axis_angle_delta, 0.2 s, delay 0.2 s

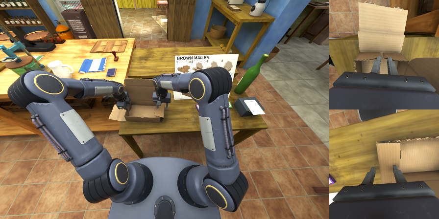R 501 36 96, 0 0 -100, 3 100 0, 51. L 510 290 62, 13 0 -99, 99 -2 13, 19. Base. Head 2 54. Camera 43 3 705, 58 2 -81, 4 -100 0

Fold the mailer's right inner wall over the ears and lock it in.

right position: 0.0 0.7 -3.4; rotation: -0.15 0.31 0.94 0.4; gripper: 8.7
left position: -0.2 0.0 -1.3; rotation: -0.25 0.97 0.05 0.9; gripper: 2.1
base: 0.0 0.0 0.0
head: 0.1 0.0
